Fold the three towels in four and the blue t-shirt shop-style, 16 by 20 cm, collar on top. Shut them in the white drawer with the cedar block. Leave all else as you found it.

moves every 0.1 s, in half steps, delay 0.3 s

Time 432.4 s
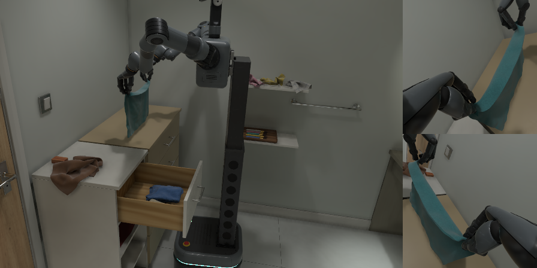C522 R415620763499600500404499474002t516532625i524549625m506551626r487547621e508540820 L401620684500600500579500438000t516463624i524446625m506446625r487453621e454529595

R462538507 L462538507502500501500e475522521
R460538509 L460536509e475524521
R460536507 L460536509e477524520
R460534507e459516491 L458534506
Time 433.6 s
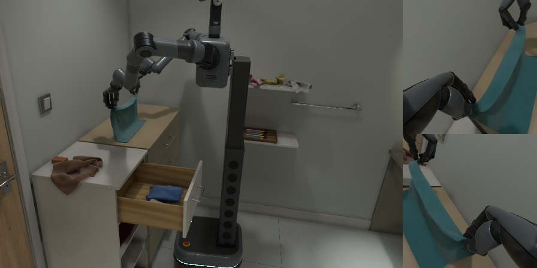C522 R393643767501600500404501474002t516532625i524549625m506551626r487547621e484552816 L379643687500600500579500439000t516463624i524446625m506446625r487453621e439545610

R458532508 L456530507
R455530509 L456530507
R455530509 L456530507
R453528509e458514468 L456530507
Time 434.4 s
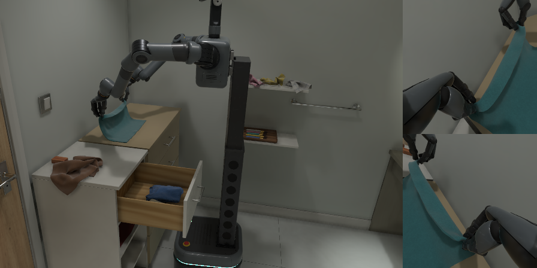C522 R373658770501600500404501474002t516532625i524549625m506551626r487547621e467562806 L360658691501600501579500439000t516463624i524446625m506446625r487453621e432555628

R482508505 L479506506
R491504503 Le501510517
hold
R503498497502500501500
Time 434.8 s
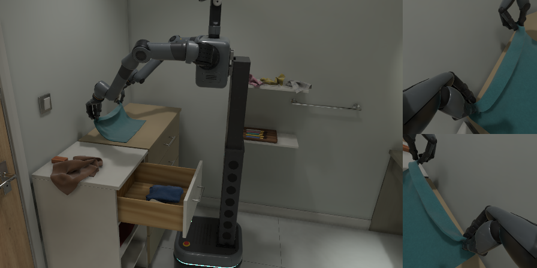C522 R365662771501600500404501474002t516532625i524549625m506551626r487547621e461564799 L351662692500600501579500439000t516463624i524446625m506446625r487453621e431556645

hold
R502500501 L500500500
hold
hold
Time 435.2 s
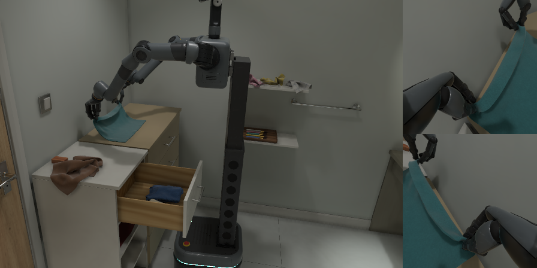C522 R364663771500600500404500474002t516532625i524549625m506551626r487547621e460564798 L350663692500600501579500439000t516463624i524446625m506446625r487453621e431558647

R500500500
hold
L503502497
R509500497499500502500 L516506496
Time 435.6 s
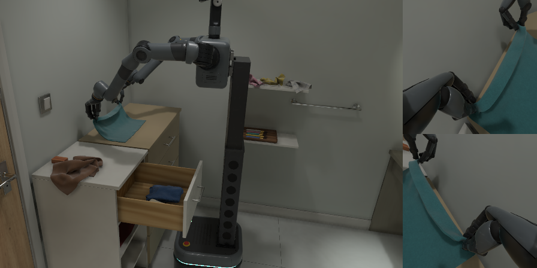C522 R364663772500600500404500474002t516532625i524549625m506551626r487547621e460565798 L350663692500600500579500439000t516463624i524446625m506446625r487453621e431558647

R522500496499500504500 L526504498501500502500
R534500498498500506500 L534498498503500505500
R542500492497500510500 L540494493503502505500
R549502490496500511500 L549498492505502506500
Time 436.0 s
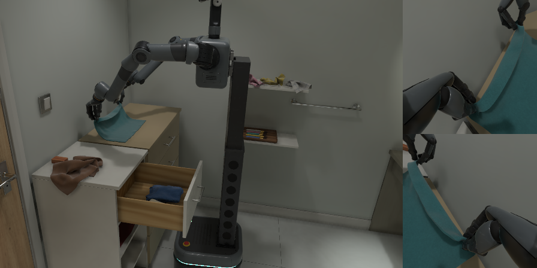C522 R365663771499600500404500474002t516532625i524549625m506551626r487547621e461565799 L353664692500600500579500439000t516463624i524446625m506446625r487453621e431558644

R555504492495500511500 L555504492506500506500
R554510494495500511500 L555510490506500506500
R552514493496498511500 L553514491505500506500
R553520491496498511500 L551520491505500504500
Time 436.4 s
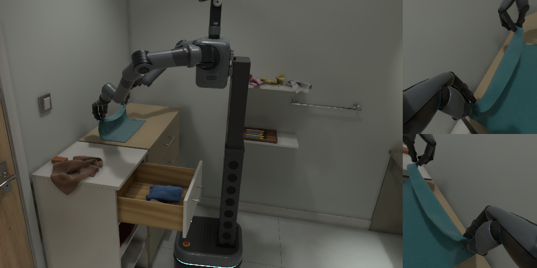C522 R374663770492600498404492474002t516532625i524550625m506551626r487547621e471571807 L362663691496600503579505439000t516462624i524446625m506446625r487453621e434566623

R554524489496500511500 L551524491505500504500
R551530491496500511500 L551528491505500504500
R547532491496498513500 L547532491505500504500
R543536490496498511500 L540536491503500503500
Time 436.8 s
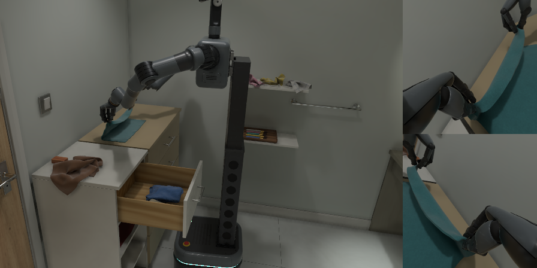C522 R386666768484599496405483474002t516532625i524550625m506551626r487547621e486581813 L373666689491599506579511439000t516462624i524445625m506446625r487453621e440576609

R540540493497500510500 L535538494503500503500
R531542495498500508500 L528538496503502503500
R524538497498500506500 L522538496503502503500
R516528496498500506500 L516530496
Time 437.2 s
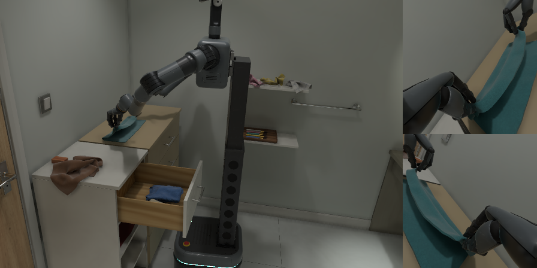C522 R395673766475597493407474474002t516533625i524550625m506552626r487547621e500593813 L382673687488599508578515440000t516462624i524445625m506446625r487453621e448586602

R513522498 L511522497
R506512500499500502500
R502504501
L500500500
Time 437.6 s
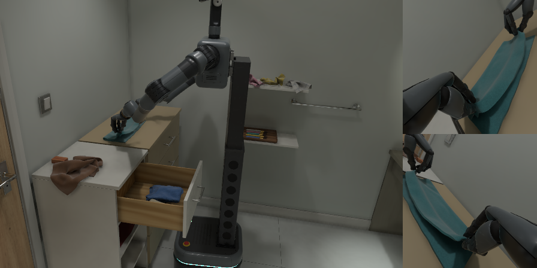C522 R400679766471595492408470475002t516533625i524550625m506552627r487547621e510604808 L386680686487599510578517439000t516462624i524445625m506446625r487453621e454594601

hold
hold
hold
hold
hold
